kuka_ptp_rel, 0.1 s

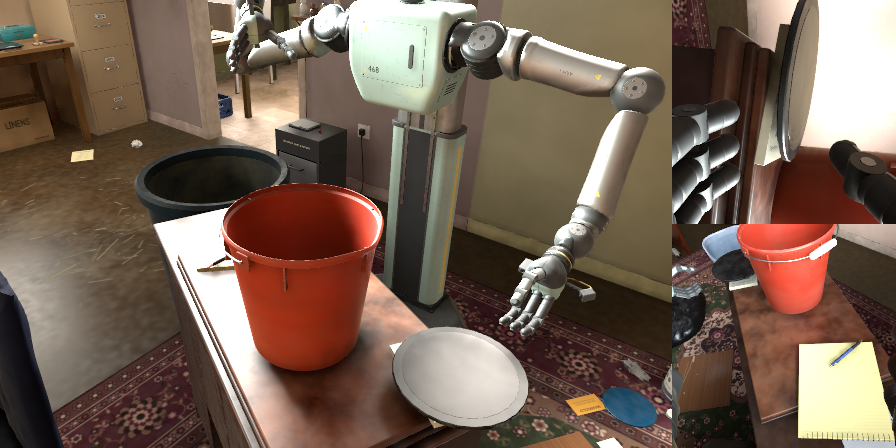R joints 30 63 27 144 -84 23 -159, 409 -202 420, 50 71 -50, 79 -61 -8, 126, tips 0 -75 145, 23 74 147, 0 74 147, -23 74 147. L joints 40 89 -108 95 52 2 -98, 493 550 62, 96 -11 -27, 27 -5 96, 57, tips 0 38 145, 23 -36 147, 0 -36 146, -23 -36 147. Torso joints 704. Camera 1313 753 697, -68 -54 -50, -63 78 1

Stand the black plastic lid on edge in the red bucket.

L: PTP_REL {A1 -0.34, A2 -1.15, A3 -0.08, A4 -1.21, A5 1.36, A6 -0.09, A7 0.31}
L: GRIP(48.4)
L: SET_thumb({thumb_x 0.0, thumb_y -3.3, thumb_z 0.0})
L: SET_index({index_x 0.0, index_y 3.5, index_z 0.0})
L: SET_middle({middle_x 0.0, middle_y 3.4, middle_z 0.0})
L: SET_ring({ring_x 0.0, ring_y 3.6, ring_z 0.0})
